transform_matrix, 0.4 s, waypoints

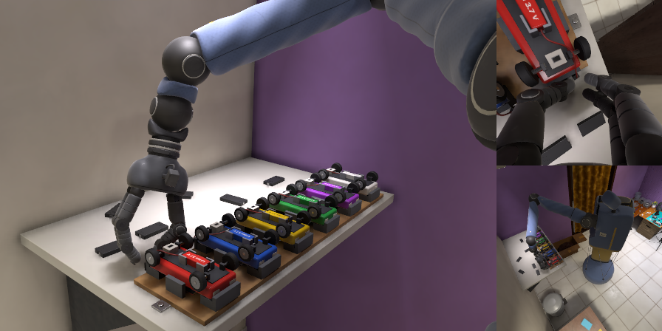R 515 -588 837, 16 36 -92, 90 32 28, 14, tips 0 -19 176, 15 18 178, -15 17 178. Base. Camera 356 109 1231, -4 -95 -31, -100 3 3
matrix: -0.399 0.903 0.159 0.515 0.877 0.324 0.356 -0.588 0.270 0.281 -0.921 0.837; gripper: 0.014; thumb: 0.000 -0.019 0.176; index: 0.015 0.018 0.178; middle: -0.015 0.017 0.178
base: 0.000 0.000 0.000

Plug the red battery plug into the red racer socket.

matrix: -0.406 0.900 0.158 0.533 0.875 0.334 0.350 -0.600 0.263 0.280 -0.923 0.856; gripper: 0.015
